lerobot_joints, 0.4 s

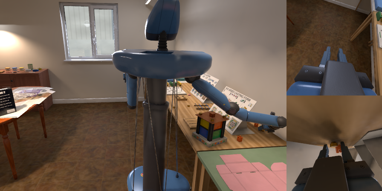R joints 90 48 39 49 -97 78, 248 -784 820, 75 17 -64, -23 97 0, 42. L joints 30 20 142 0 -112 0, 481 447 1056, 66 38 -65, 50 -87 0, 26. Torso joints 576. Base. Camera -1283 -259 1523, 91 27 -31, 29 -96 1
{"right_j1.pos": 89.9, "right_j2.pos": 47.5, "right_j3.pos": 38.6, "right_j4.pos": 48.9, "right_j5.pos": -97.3, "right_j6.pos": 78.5, "right_grip.pos": 44, "left_j1.pos": 30.1, "left_j2.pos": 19.9, "left_j3.pos": 141.6, "left_j4.pos": 0.2, "left_j5.pos": -111.9, "left_j6.pos": 0.0, "left_grip.pos": 28, "t1.pos": 576.1, "forward.pos": 0.0, "left.pos": 0.0, "turn_left.pos": 0.0}

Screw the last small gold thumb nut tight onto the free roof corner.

{"right_j1.pos": 90.0, "right_j2.pos": 47.9, "right_j3.pos": 37.4, "right_j4.pos": 48.8, "right_j5.pos": -96.7, "right_j6.pos": 77.9, "right_grip.pos": 13, "left_j1.pos": 30.1, "left_j2.pos": 19.9, "left_j3.pos": 141.7, "left_j4.pos": 0.1, "left_j5.pos": -112.0, "left_j6.pos": 0.0, "left_grip.pos": 28, "t1.pos": 576.1, "forward.pos": 0.0, "left.pos": 0.0, "turn_left.pos": 0.0}
